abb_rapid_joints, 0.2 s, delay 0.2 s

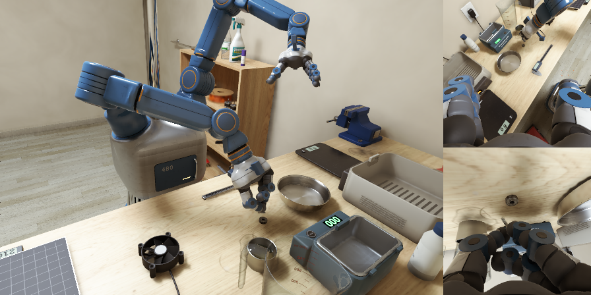R joints 16 63 52 87 77 -45 164, 659 9 71, 62 23 -75, -10 97 21, 0, tips 0 -22 116, 15 -4 112, -16 -19 88. L joints 17 -3 -6 105 32 57 -7, 444 288 303, 53 -52 -67, -78 -62 -14, 115, tips 0 72 116, 15 -71 117, -15 -71 117. Torso joints 151. Camera 1033 -416 495, -72 53 -46, 57 82 6
T_ROB_R: MoveAbsJ [16.0,63.4,51.6,87.3,76.9,-44.5,164.4], vmax, fine, tool0;
T_ROB_R: g_MoveTo 0.0;
T_ROB_R: Set_thumb [0.0,-21.8,115.7];
T_ROB_R: Set_index [14.9,-4.5,111.5];
T_ROB_R: Set_middle [-15.6,-19.4,88.2];
T_ROB_L: MoveAbsJ [16.6,-3.3,-6.4,105.2,31.5,56.9,-6.6], vmax, fine, tool0;
T_ROB_L: g_MoveTo 114.6;
T_ROB_L: Set_thumb [0.0,72.0,115.6];
T_ROB_L: Set_index [15.2,-70.7,117.3];
T_ROB_L: Set_middle [-15.2,-70.7,117.3];
Set_torso [151.4];

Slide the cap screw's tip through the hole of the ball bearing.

T_ROB_R: MoveAbsJ [26.2,75.3,67.2,92.9,56.4,-49.1,171.8], vmax, fine, tool0;
T_ROB_R: Set_thumb [0.0,-19.7,114.9];
T_ROB_R: Set_index [13.7,-7.1,109.3];
T_ROB_R: Set_middle [-15.3,-19.1,88.6];
T_ROB_L: MoveAbsJ [16.6,-3.4,-6.5,105.1,31.6,57.1,-6.8], vmax, fine, tool0;
